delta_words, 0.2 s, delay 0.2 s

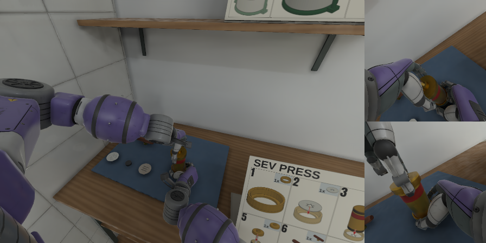R -12 547 400, -41 56 72, 87 0 49, 40, tips 16 10 124, 16 84 126, 7 45 62, -10 43 55. L -15 450 405, 0 100 0, -31 0 -95, 74, tips 15 -2 125, 24 -91 126, 7 -91 126, -10 -41 66. Base. Camera 574, 0 59 80, 100 0 0

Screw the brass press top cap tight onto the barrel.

R right 0 tipaway 0 close 15t501529495i502473496m500499501r500500500 L away 2 ccw 49 close 1t500500500i500500500m500499500r500500499 B500500500
